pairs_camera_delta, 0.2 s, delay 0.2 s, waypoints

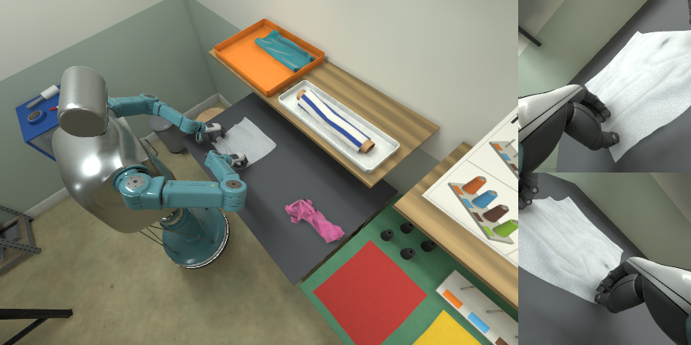R -96 -32 1264, 15 48 86, 79 -58 19, 0, tips 17 42 123, 22 55 125, 4 50 123. L -224 -192 1370, 16 47 87, -79 59 -17, 31, tips 15 -22 125, 21 -69 125, 4 -67 125. Base. Camera 1073, -13 -49 -86

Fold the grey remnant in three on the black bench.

R: position x=+0 y=+0 z=+0 rotation rx=-0.2 ry=-0.2 rz=+0.0 thumb thumb_x=+2 thumb_y=+27 thumb_z=-14 index index_x=-2 index_y=-19 index_z=-9 middle middle_x=+0 middle_y=-4 middle_z=-3 | L: position x=-7 y=+4 z=-5 rotation rx=+0.0 ry=+0.3 rz=-0.3 grip=-5 thumb thumb_x=+0 thumb_y=-4 thumb_z=+0 index index_x=+0 index_y=+2 index_z=+0 middle middle_x=+0 middle_y=+0 middle_z=+0 | base forward=-1 left=+0 turn_left=+0.0
